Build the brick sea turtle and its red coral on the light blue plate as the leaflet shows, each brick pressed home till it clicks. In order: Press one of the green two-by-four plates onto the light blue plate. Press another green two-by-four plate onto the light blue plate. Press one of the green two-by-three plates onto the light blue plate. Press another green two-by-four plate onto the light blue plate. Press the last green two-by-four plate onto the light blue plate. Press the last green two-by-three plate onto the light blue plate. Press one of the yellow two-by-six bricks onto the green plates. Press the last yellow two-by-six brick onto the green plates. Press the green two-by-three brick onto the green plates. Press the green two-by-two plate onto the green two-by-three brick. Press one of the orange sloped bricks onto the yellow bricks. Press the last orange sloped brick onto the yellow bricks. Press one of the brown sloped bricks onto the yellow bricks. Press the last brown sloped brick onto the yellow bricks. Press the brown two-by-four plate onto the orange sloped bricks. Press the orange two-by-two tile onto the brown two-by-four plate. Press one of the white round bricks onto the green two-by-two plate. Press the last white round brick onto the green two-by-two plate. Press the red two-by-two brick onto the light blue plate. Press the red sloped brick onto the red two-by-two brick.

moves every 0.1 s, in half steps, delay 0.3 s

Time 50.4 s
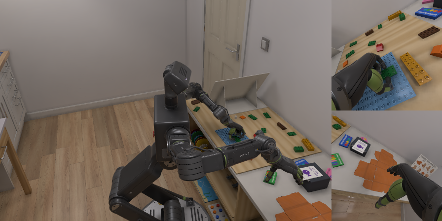C532 R604711451499600501600501501096t515488623i521606624m504606625r487607622l472604602e509660421 L599774595505598479404499473016t517475607i517433608m506455563r490457556l478459551e538720668

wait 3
L500498500t500497499i500503499
L500496500t501500500i500501500
L499494502t500502500i500498500
L497492503502500501500t500504500i500496500
L498488499512500502500m500500501r500500501
L499484496521500505500i499497500m500501505r500502504l501501504e539498478
L499488496527500507500m500502507r500501504l500501503e548498470
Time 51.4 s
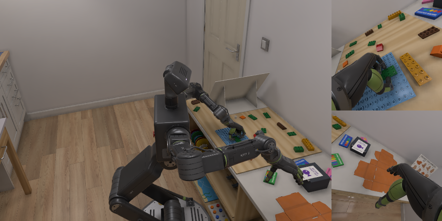C532 R604711451499600501600501501096t515488623i521606624m504606625r487607622l472604602e509660421 L598773596504598480404499473018t517477607i517431608m506455563r490457556l478459551e538719668

L501496498527500507500m500501507r500502507l501502506e545502469
L500498500528498505500m500500506
L498498499530498506500r500501505l501501504
L498498499529500508500r500500502
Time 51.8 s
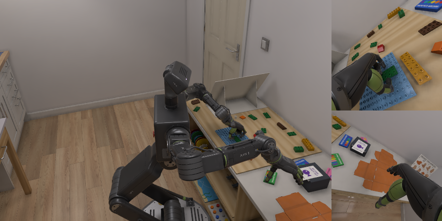C532 R604711451499600501600501501096t515488623i521606624m504606625r487607622l472604602e509660421 L598771595500600497404500473021t517479607i517428608m506457570r490459561l478460555e546719662

L498500499525500507500m500500501r500500502l500500502
L500498500516500503500
hold
hold
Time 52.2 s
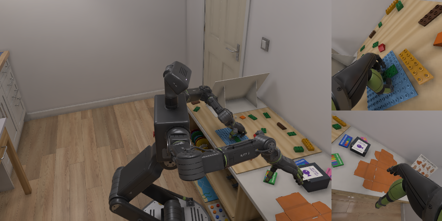C532 R604711451499600501600501501096t515488623i521606624m504606625r487607622l472604602e509660421 L598771596496598518404501472021t517479607i517428608m506457573r490460565l479461559e555721655

L497500501500500500500
L497500501t500493499i501506500
L497500501t500491499i500504499
L497500501t500491497i501508497m500500498r500500498l500500498
Lt501494500i501505500m500500501r499500500l501500500
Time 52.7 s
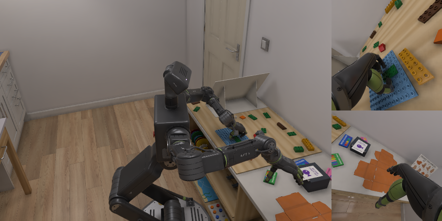C532 R604711451499600501600501501096t515488623i521606624m504606625r487607622l472604602e509660421 L598771596495598521404501472021t517479607i517428608m506457574r490460566l478461560e556721654

Lt500495501r499500500
Li500503502r500500501l500500501
Lt500501500i500504500
Lt500500499i500503500
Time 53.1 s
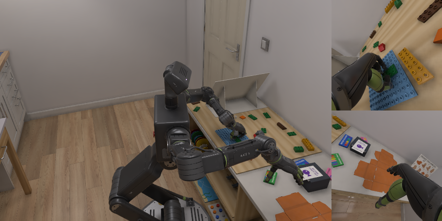C532 R604711451499600501600501501096t515488623i521606624m504606625r487607622l472604602e509660421 L598771596495598521404501472007t517469606i518436607m506457573r490460565l479461559e556721654

L499500502t501499498i501505498m500499499r500500499
L499508502t501490495i502511494m500500497r500500497l501500498
L499518502t500499499i500503499m500499500r500500499l501500500
L497524501t499502502i499496502m500500501r500500501
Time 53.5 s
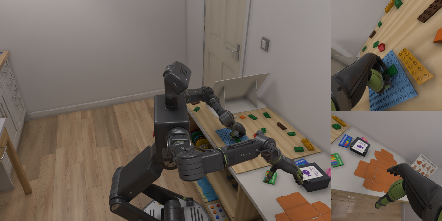C532 R604711451499600501600501501096t515488623i521606624m504606625r487607622l472604602e509660421 L598771596495598520404501472004t517467606i518439608m506457574r490460566l478461560e556721654

L496528501i498492505l500500501
L495528502t500506504i498491506
L497530503t500507505i498490507
L497530503t501508506i498489508
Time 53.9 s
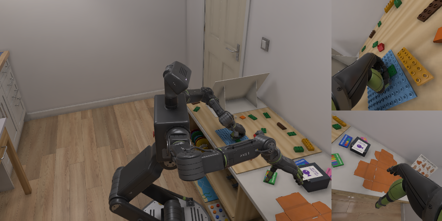C532 R603711451499600501600501501096t515488623i521606624m504606625r487607622l472604602e509660421 L599773596496598520404502472000t517462603i520446603m506456574r490460565l479461559e555722654

L497532503t501509507i497487509
Lt501510507i497486509
Lt501511508i497485510
L494534504i497484510
Lt502506504i499494505
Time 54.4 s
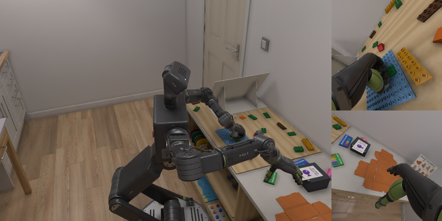C532 R603711451499600501600501501096t515488623i521606624m504606625r487607622l472604602e509660421 L599773596498598520404503472000t517462603i519445603m506456574r490460566l479461560e555723654

L494530504t502504503i499496504m500500499r500500499l500500499
L494506504t501507503i498494504
L494476504t501512504i498488504m499500500r499500500l501500500
L496458505t500512501i498485502m500500501r500500501l500500501
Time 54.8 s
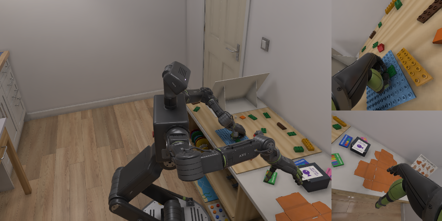C532 R603711451499600501600501501096t515488623i521606624m504606625r487607622l472604602e509660421 L599773596498598519404503472000t516463603i519443604m506456574r490460566l479461559e555723654

L502452507t499510500
L517462531498498499500t499507500
L537474559496496499500
L554486589494494498500i500499500e455468552
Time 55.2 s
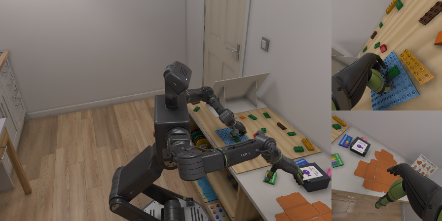C532 R604711451499600501600501501096t515488623i521606624m504606625r487607622l472604602e509660421 L599767597495598520404501472019t517476606i517428608m506456574r490460566l478461560e556720654

L563496604491494497500e449468550
L569498613489492496500e449474544
L568498610489492496500e460482531
L568498610489492496500e469486523
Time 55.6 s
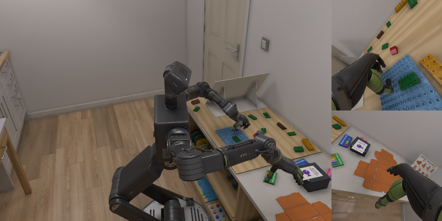C532 R604711451499600501600501501096t515488623i521606624m504606625r487607622l472604602e509660421 L609764613495599516405501468024t516480607i517426607m506456574r490460566l478461560e547714664

L568498610489492494500e478490516
L570496609489492494500e491490507
L566500608489492494500
L563504600491492495500
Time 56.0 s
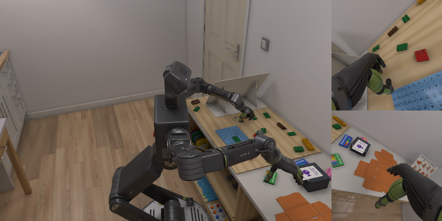C532 R604711451499600501600501501096t515488623i521606624m504606625r487607622l472604602e509660421 L625763636497600508407500463024t516480607i517426607m506456575r490460566l478461560e540710669

L553508584495494496500
L536518555497496497500
L516526527
L504520506
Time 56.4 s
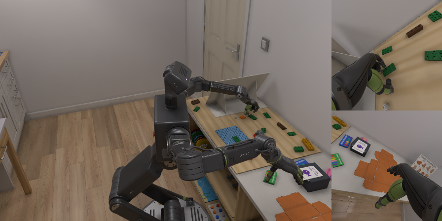C532 R604711451499600501600501501096t515488623i521606624m504606625r487607622l472604602e509660421 L638764657499600501409499458024t516480607i517426607m506456575r490460566l478461560e542710668

hold
hold
L498498499
hold
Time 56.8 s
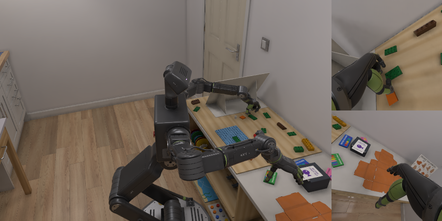C532 R604711451499600501600501501096t515488623i521606624m504606625r487607622l472604602e509660421 L641768661500600500410500457024t516480607i517426607m506456575r490460566l478461560e544712667

hold
L499498497
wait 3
L501512496
L505526493
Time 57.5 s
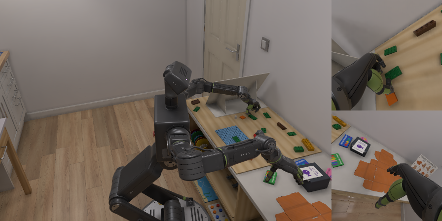C532 R604711451499600501600501501096t515488623i521606624m504606625r487607622l472604602e509660421 L641768660500600500410500457024t516480607i517426607m506456575r490460566l478461560e544712667

L505530491
L503528492
L499522496
L498514499
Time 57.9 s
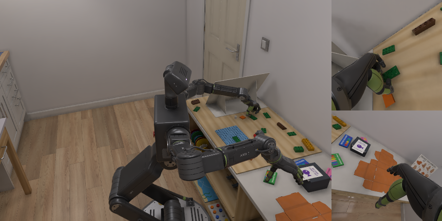C532 R604711451499600501600501501096t515488623i521606624m504606625r487607622l472604602e509660421 L642773659500600500410500457024t516480607i517426607m506456575r490460566l478461560e545714665

L498506499
hold
hold
hold
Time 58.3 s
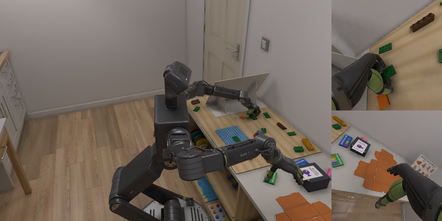C532 R604711451499600501600501501096t515488623i521606624m504606625r487607622l472604602e509660421 L642777659500600500410500457024t516480607i517426607m506456575r490460566l478461560e545716664

L497500501
hold
L497502501
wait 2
Li499499501
Lt501496500i500504501
hold
Lt501495500i501505501
L498500499i500505501
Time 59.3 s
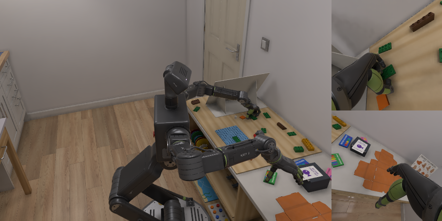C532 R604711451499600501600501501096t515488623i521606624m504606625r487607622l472604602e509660421 L642777659500600500410500457024t516480607i517426607m506456575r490460566l478461560e545716664

Lt500497500i500505501
Lt500502500i500501500
Lt500500499i501502499m500500499r500500499l501500499
Lt500497498i501504498m500500497r500500497l501500497
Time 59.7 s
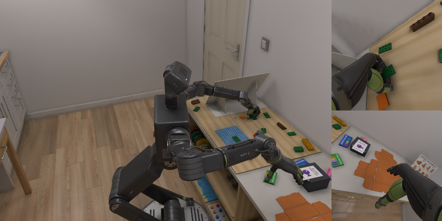C532 R604711451499600501600501501096t515488623i521606624m504606625r487607622l472604602e509660421 L642777659500600500410500457017t517476607i517432608m506456575r490460566l478461560e545716664

Lt500494498i501505498
Lm500500497r500500497
Lt500494498i500506498m500500497r500500497l501499497
Lm500500497
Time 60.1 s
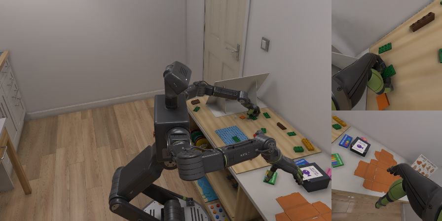C532 R604711451499600501600501501096t515488623i521606624m504606625r487607622l472604602e509660421 L642777659500600500410500457016t517475606i518433607m506456572r490460564l479461558e545716664

Li501507498m500500497r500500497
L497494501m500500497r500500497l500500498
L494468498
L488438492498500499500m500500497r500499497l500500498
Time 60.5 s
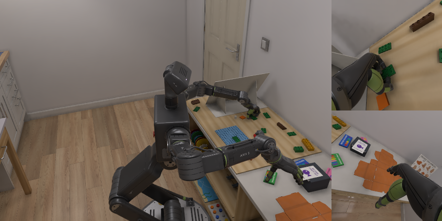C532 R604711451499600501600501501096t515488623i521606624m504606625r487607622l472604602e509660421 L642777658500600500410500457016t517475606i517433607m506456569r490460561l479460555e546716664

L461424472498502499500
L430432451498506499500m500500497l500499498
L408456436498508499500
L398482429497508501500m500499498r499499499
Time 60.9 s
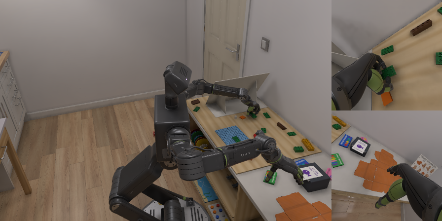C532 R604711451499600501600501501096t515488623i521606624m504606625r487607622l472604602e509660421 L639767656500600500409500458015t517475607i517433608m506456565r490459558l479460553e542712668

L395496425497508501500
L397500424497510501500
L397500424499510502500r500498499l500499500e458484517
L398502427499510502500e466482514
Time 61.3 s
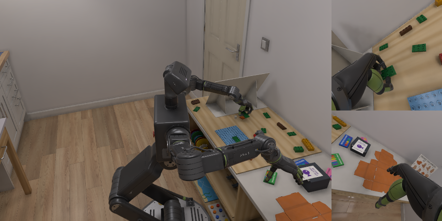C532 R604711451499600501600501501096t515488623i521606624m504606625r487607622l472604602e509660421 L618761641501600499407500463016t517475607i517433608m506455563r490458556l478459551e529708675

L408514434497508501500
L423530446497506501500
L454538467
L480538485
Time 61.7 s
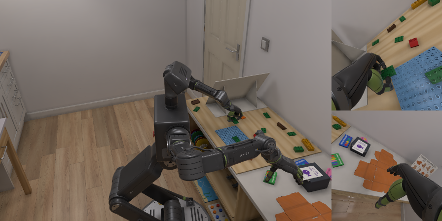C532 R603711451499600501600501501096t515488623i521606624m504606625r487607622l472604602e509660421 L597763626501600498405500469016t517475607i517433608m506455563r490457556l478458551e522706677

L496524494
L498508499499502502500
hold
hold
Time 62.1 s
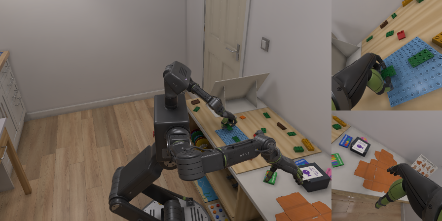C532 R604711451499600501600501501096t515488623i521606624m504606625r487607622l472604602e509660421 L591770622500600498404499471016t517475607i517433608m506455563r490457556l478458551e521708677

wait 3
L501498503
hold
hold
L500500500
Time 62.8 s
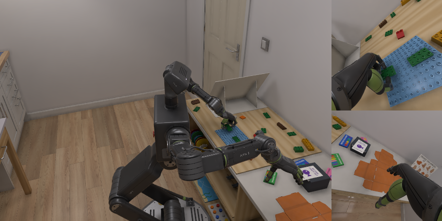C532 R604711451499600501600501501096t515488623i521606624m504606625r487607622l472604602e509660421 L591770622499600497404499471016t517475607i517433608m506455563r490457556l478458551e521708677

hold
L500504500492498497500
L499512502480498495500
L499518504477498494500
L497518501480498495500
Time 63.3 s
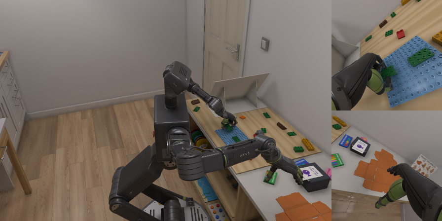C532 R604711451499600501600501501096t515488623i521606624m504606625r487607622l472604602e509660421 L591770622500600495404499471016t517475607i517433608m506455563r490457556l478458551e521708677

L497512501488498498500
L499508502
L500504500498500499500
hold
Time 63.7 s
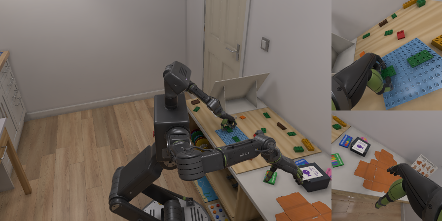C532 R603711451499600501600501501096t515488623i521606624m504606625r487607622l472604602e509660421 L591774622503598482405497470016t517475607i517433608m506455563r490457556l478458551e516706679

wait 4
L498500499
L497496497500502500500
hold
L499498497
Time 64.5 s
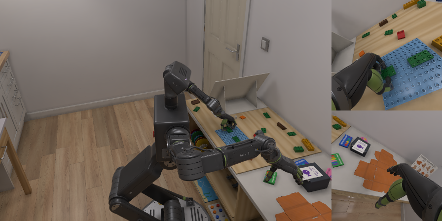C532 R603711451499600501600501501096t515488623i521606624m504606625r487607622l472604602e509660421 L591774622503598481405497470016t517475606i517432608m506455563r490457556l478458551e515706679

L498500499
L498502499
hold
hold
hold
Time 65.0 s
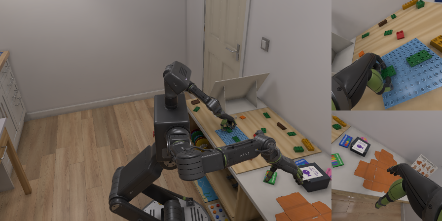C532 R603711451499600501600501501096t515488623i521606624m504606625r487607622l472604602e509660421 L590774621503598481404498471016t517475606i517433608m506455563r490457556l478458551e515706679

Lt501495499
hold
hold
hold
Lt500497499i500504498
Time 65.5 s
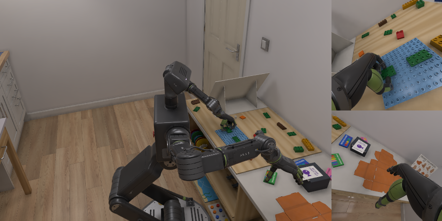C532 R603711451499600501600501501096t515488623i521606624m504606625r487607622l472604602e509660421 L590774621503598481404498471016t517475607i517433608m506455563r490457556l478458551e515706679

L498498499t500500499i500500501
L499496502t500502500i500498500
L499492502502500501500t500504500i500496500
L501488503512500502500
L500486500520502503500i500497500m500501504r500501502l500501501
L501488498525502502500m500502507r500502506l500500503
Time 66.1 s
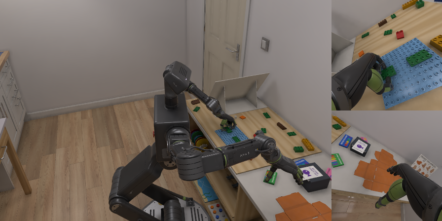C532 R603711451499600501600501501096t515488623i521606624m504606625r487607622l472604602e509660421 L590774621503598481404497471018t517476607i517432608m506455563r490457556l478458551e515706679

L501494498525500502500m500502508r500501504l500501503
L500498500516500501500i499500500m500500506r500503504l501502506
Lt499499500m500499505r500502504
Ll500500503
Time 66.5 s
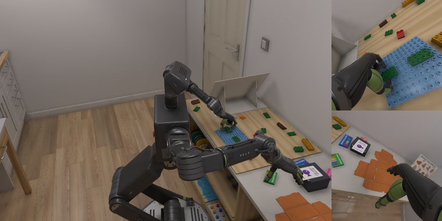C532 R603711451499600501600501501096t515488623i521606624m504606625r487607622l472604602e509660421 L590771622502600495404500471021t517479607i517428608m506457568r490458559l478459553e521709677

Ll500500502
Lr500500502
hold
L500500500
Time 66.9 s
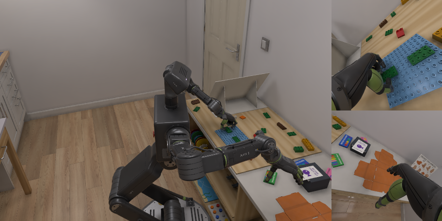C532 R603711451499600501600501501096t515488623i521606624m504606625r487607622l472604602e509660421 L590771622501600500404501471021t516478607i517428608m506456574r490460564l478460558e522709677

Lr500499501
L498500499
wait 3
Lt501488500i501512500
Lt501495498i501505498r500500499
Lt501497499i501504499r499500500
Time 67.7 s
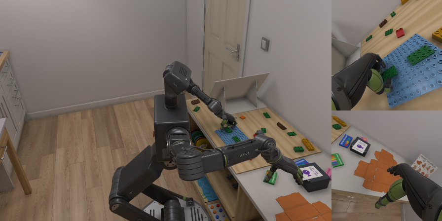C532 R604711451499600501600501501096t515488623i521606624m504606625r487607622l472604602e509660421 L590772622501600500404501471021t516478607i517428608m506456574r490460566l478461559e522709677

Lt500497499i500502499r499500500
Lt501495498i502511497m500500498r500500498l501500499
Lt500500501i500503501m500500501r501500500l501500501
Lt500498501i500502501m500500501
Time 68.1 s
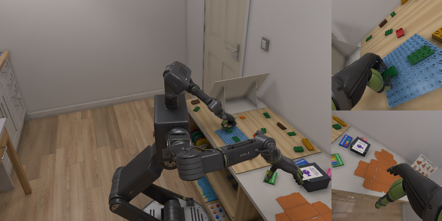C532 R604711451499600501600501501096t515488623i521606624m504606625r487607622l472604602e509660421 L590772622501600500404501471011t517472606i518435607m506456574r489460566l478461559e522709677

Ll500500501
L500502500t500498499i500502499
L500510500t501491495i502510495m500500497r500500498l500500498
L500520500t500498499i500502500m499500500r499500500l500500499
